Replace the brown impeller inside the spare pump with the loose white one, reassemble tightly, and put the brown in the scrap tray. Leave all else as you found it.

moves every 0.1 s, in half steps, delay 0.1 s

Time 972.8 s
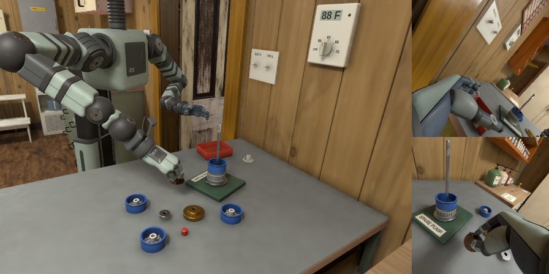C522 R481605419531587540579500439004t512527604i513551605m505537557r492535551e391519413 L492586526508504400400500492080t512507604i518414605m503415605r490414602e465572634

R489556496500508500500
R496534501
R498516504
hold
R497500503
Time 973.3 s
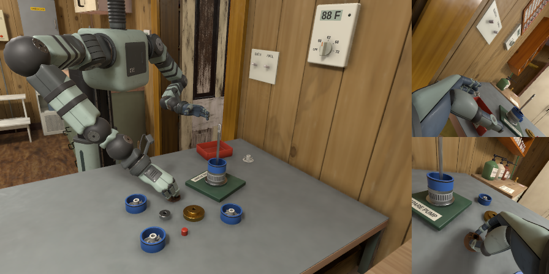C522 R480613419532587538577500436004t512527604i513551605m505537557r492535551e398520412 L492586526508503400400500492080t512507604i518414605m503415605r490414602e465572634

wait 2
R498498501t500501500i500498500
Rt499500500i500500501
Rt500499500i500501500
hold
Rt500499500i500501499
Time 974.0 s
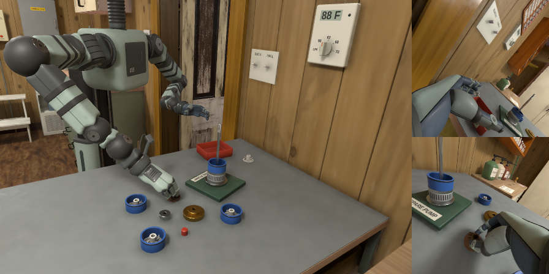C522 R480613419532587538577500436006t513526604i513553605m505537557r492535551e398520412 L492586526508504400400500492080t512507604i518414605m503415605r490414602e465572634

R498494501t500498500i500502500
R498480501t500497500i500502500
R500462506i500502500m500500501r500500501
R508446528500496500500t500498500m500499503r500499503
R519442552500492500500m500500504r500499504
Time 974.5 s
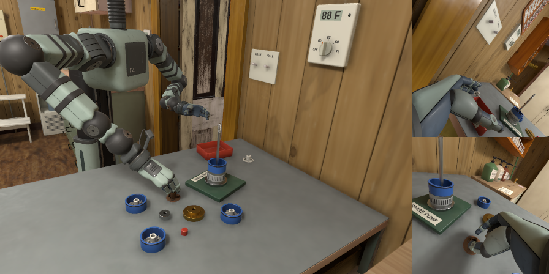C522 R481607421532586539577500437010t512523604i513555605m505536558r492534552e392520412 L492586526508504400400500492080t512507604i518414605m503415605r490414602e465572634

R531452576500490500500i499501500m500499503
R540466592500490500500m500500502r500500502
R547480600500490500500i500501500e592466505
R551490601500490500500m500501501e601470510
R555496597500490500500e613478521
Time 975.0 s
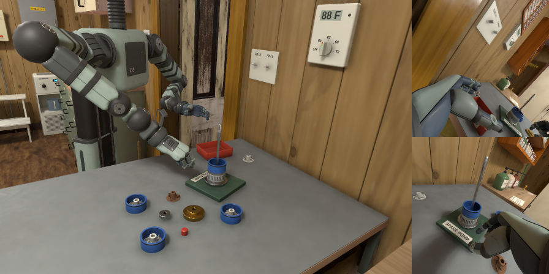C522 R492599444528587541583500444011t512523604i513557605m505536562r492534555e410511414 L493586526508503400400500492080t512507604i518414605m503415605r490414602e465572634

R562500592500490500500e617484531
R572506583500492500500e618494541
R581510575500492500500t500499500
R587512567500490500500
R592514560502490499500
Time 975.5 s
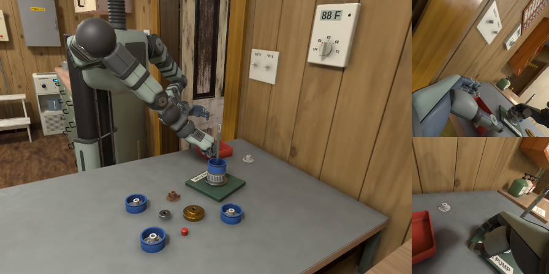C522 R512601465524587544587500451012t512522604i513557605m505537562r492534555e439509425 L493586526508503400400500492080t512507604i518414605m503415605r490414602e465572634

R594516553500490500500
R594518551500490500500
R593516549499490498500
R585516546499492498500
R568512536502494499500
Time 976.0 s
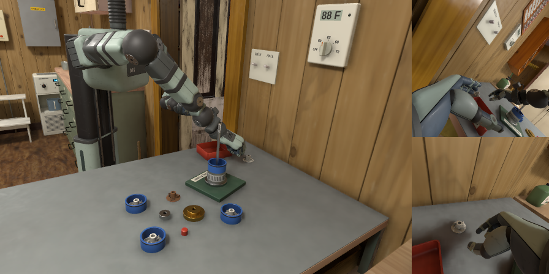C522 R537606478520587545591500459012t512522604i513557605m505537562r492534555e459516441 L493586527508503400400500492080t512507604i518414605m503415605r490414602e465572634

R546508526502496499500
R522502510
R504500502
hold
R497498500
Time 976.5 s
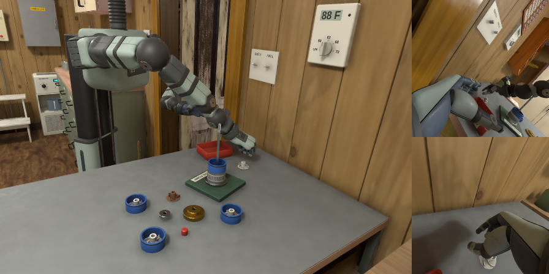C522 R543607482520586546592500461012t512522604i513557605m505537562r492534555e463519446 L492586527508503400400500492080t512507604i518414605m503415605r490414602e465572634

hold
hold
R493492485
R485488468
R475490447
R469496437
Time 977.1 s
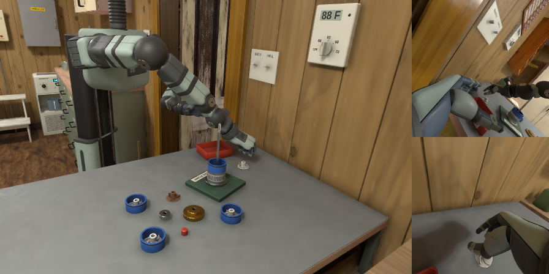C522 R542606478520586546592500461012t512522604i513557605m505537562r492534555e460518442 L493586527508503400400500492080t512507604i518414605m503415605r490414602e465572634

R473502444e473502465
R480508459e481512475
R487506479
hold
hold
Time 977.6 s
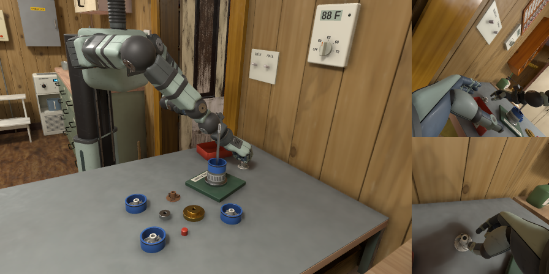C522 R537607467520586546592500461012t512522604i513557605m505537562r492534555e455518436 L492586526508503400400500492080t512507604i518414605m503415605r490414602e465572634

hold
hold
hold
R502506509
R507514520
R508518525
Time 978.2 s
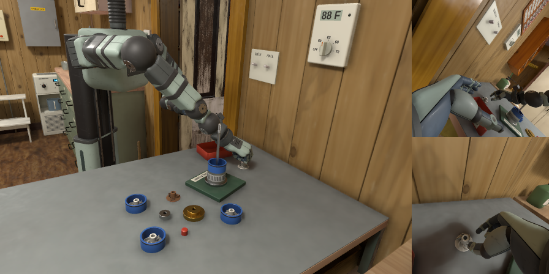C522 R538608469520586546592500461012t512522604i513557605m505537562r492534555e456519438 L492586526508503400400500492080t512507604i518414605m503415605r490414602e465572634

R507518520
R505518515
R501516507
R500508503
hold
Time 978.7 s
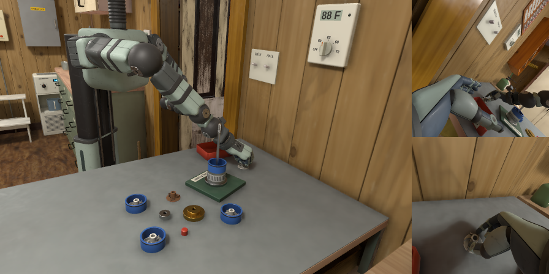C522 R539613472520586546592500461012t512522604i513557605m505537562r492534555e459523440 L492586526508503400400500492080t512507604i518414605m503415605r490414602e465572634

R497500500
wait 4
R497498497
hold
R497498500
hold
hold
Rt501503500i500497500
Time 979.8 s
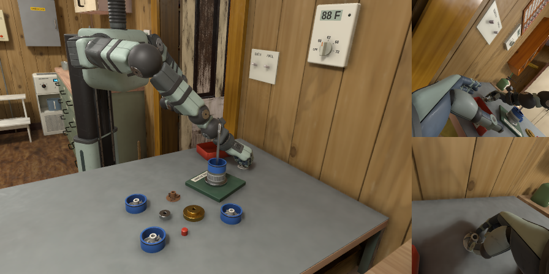C522 R539613472520586546592500461012t512522604i513557605m505537562r492534555e459523440 L492586527508503400400500492080t512507604i518414605m503415605r490414602e465572634

Rt500504500i500496500
Rt500504500i500496500
Rt500503500i500496500
Rt500503500i500496500
Rt501500500i500499500
Rt501506498i501494498m500500499r500500499
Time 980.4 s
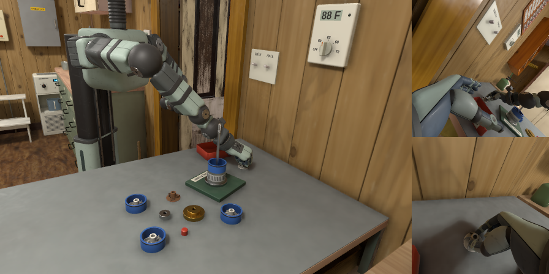C522 R539613472520586546592500461006t513526605i513552606m505537562r492534555e459523440 L492586527508503400400500492080t512507604i518414605m503415605r490414602e465572634

Rt501512496i502488496m500500497r500500497
Rt501515495i502486495
Rm500500497r500500498
Rt500509497i501491497m500500497r500500498
Rt500505499i501495499r500500498
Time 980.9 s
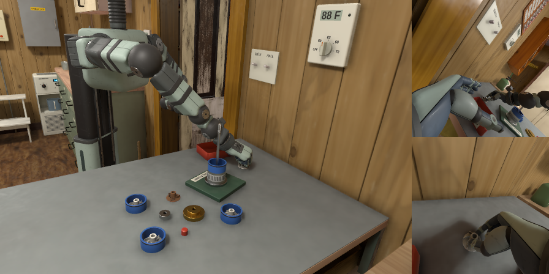C522 R539613472520586546592500461003t513528604i513550605m506537558r492534552e459523440 L492586527508503400400500492080t512507604i518414605m503415605r490414602e465572634

Rm500500497r500500498
Ri501494498r500500498
Rt501507499i501493498m500500498r500501498
R497488500t501506498i501494498
R497472500500498500500t501506499i501495499
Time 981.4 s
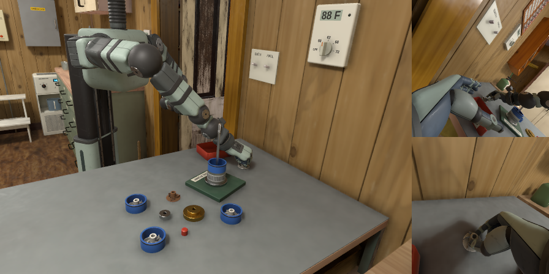C522 R539613472520586546592500461004t512527604i513550605m506537555r492535549e459522440 L492586527508503400400500492080t512507604i518414605m503415605r490414602e465572634

R495448494i500496499m500500501
R490424485500498500500t500505499r500500501
R483408475500496500500t500504499
R480404465m500500501
R476406457500496500500r500500501
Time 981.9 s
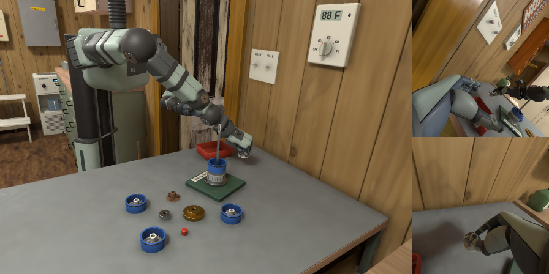C522 R537596468519586547593500463004t513527605i513551606m506537556r492535549e452508435 L492586527508503400400500492080t512507604i518414605m503415605r490414602e465572634

R474408451500496500500m500500501
R471412446500496500500
R469416442500496500500e438462472
R468418438500494500500e437468473
R465422435e438472477
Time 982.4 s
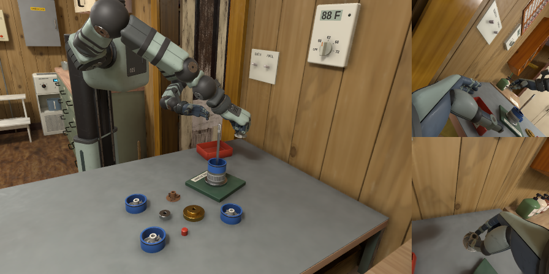C522 R530572454517586547594500466005t513527605i513551606m506537557r492535550e435495427 L492586526508503400400500492080t512507604i518414605m503415605r490414602e465572634

R461430431498496501500e438476480
R454438429498496501500
R447452427500496500500
R440474431500496500500
R442492445
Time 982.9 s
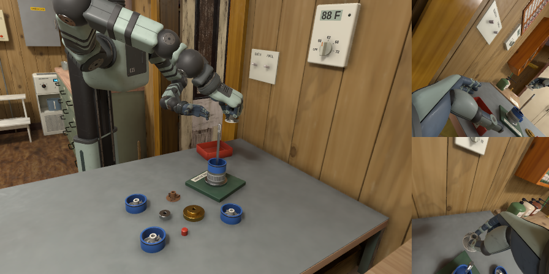C522 R518557435515586548595500470005t513527605i513551606m506537557r492535550e418492421 L492586526508503400400500492080t512507604i518414605m503415605r490414602e465572634

R452506463500498500500
R470510481
R488506495
hold
hold
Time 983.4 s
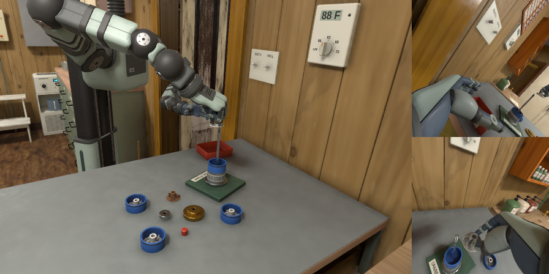C522 R509558428515586548596500471005t512527605i513551606m506537557r492535550e411494419 L492586526508504400400500492080t512507604i518414605m503415605r490414602e465572634

hold
hold
hold
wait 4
R502500514
R505500527
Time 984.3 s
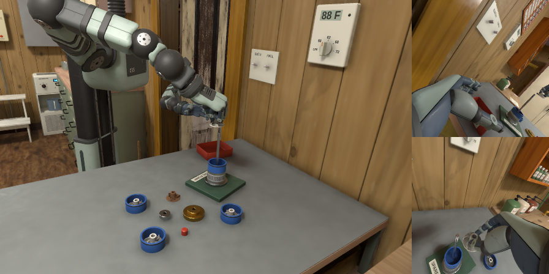C522 R510558428515586548596500471005t512527605i513551606m506537557r492535550e412494419 L492586526508503400400500492080t512507604i518414605m503415605r490414602e465572634

R509502537
R510502539
R506502532
R503502519
R501504510
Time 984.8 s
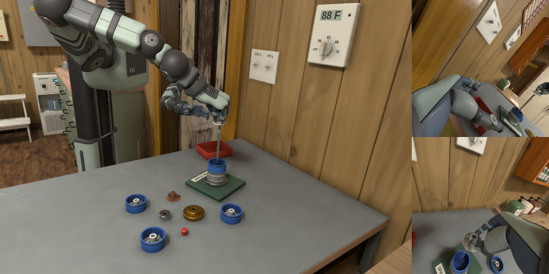C522 R512559437515586548596500471005t512527605i513551606m506537557r492535550e414492420 L492586526508503400400500492080t512507604i518414605m503415605r490414602e465572634

R500506506
R500504503
R498504501
R498504501
R498506501
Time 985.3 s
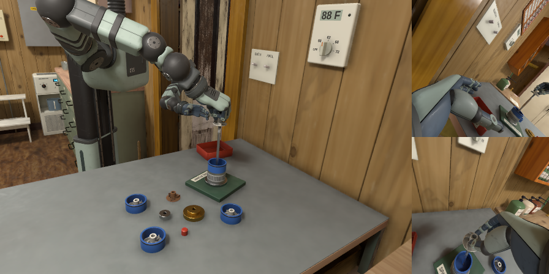C522 R512561437515586548596500471005t513527605i513551606m506537557r492535550e415493420 L492586526508503400400500492080t512507604i518414605m503415605r490414602e465572634

R498504501
hold
hold
R497514503
R498532501
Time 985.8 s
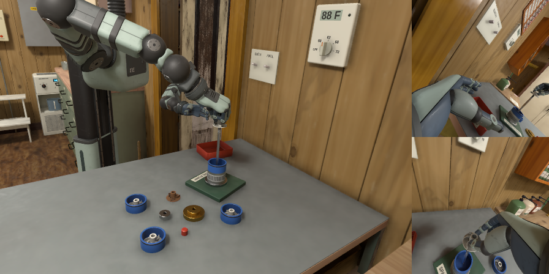C522 R513562437515586548596500471005t513527605i513551606m506537557r492535550e416494420 L492586526508503400400500492080t512507604i518414605m503415605r490414602e465572634

R498548501
R498556501
R496562501
R496586501
R497610503t496507499i500496499
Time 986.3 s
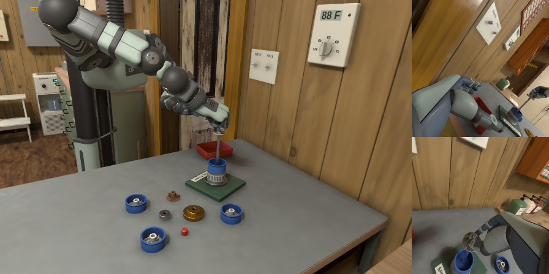C522 R513568437518586548596496471005t517525604i514549605m506537557r492535550e418498419 L491585527508503400400501492080t512507604i518414605m503415605r490414602e465572634

R521492497502500496500
Rt501505499
Rt503508498m500500499
Rt505507499i500498500r500500499
hold
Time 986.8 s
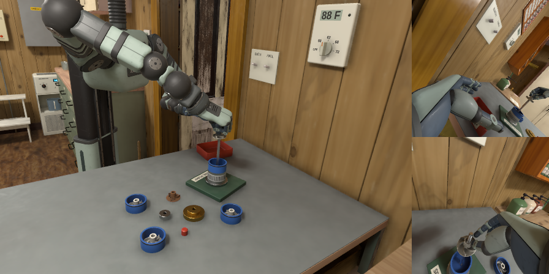C522 R514569435518586549596497471000t509530604i514545604m506537556r492535550e418498419 L492586526508504400400500492080t512507604i518414605m503415605r490414602e465572634

R504496507t504498501i499504501m499500504r500499505
Rt505498501r500499505 L501500502
Rt506498501r500499505
Rt507499501m500500502r500500502
Rm500500502
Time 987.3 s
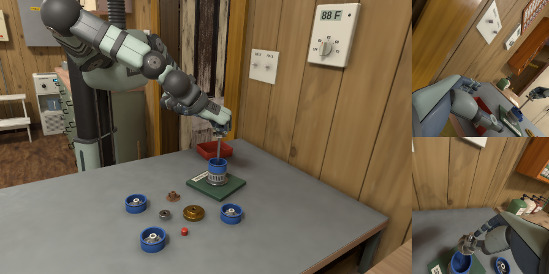C522 R514569436518586549596497471002t510529605i513549605m505537560r492534555e418497419 L492586526508504400400500492080t512507604i518414605m503415605r490414602e465572634

Rt507501500
Rm500500502
hold
hold
Rt506502499i500501500
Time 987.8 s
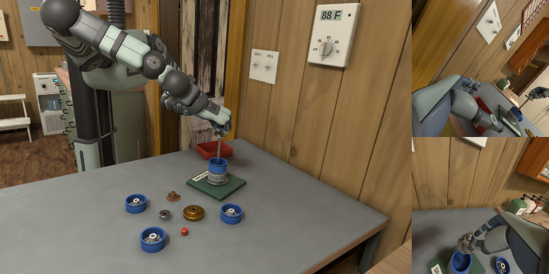C522 R514569436518586549596497471003t512528605i513549605m505537563r492534555e418498419 L492586526508504400400500492080t512507604i518414605m503415605r490414602e465572634

R499496508t506499499i500503500
R498496510
R496496511
R496496511t503501500
R496498511
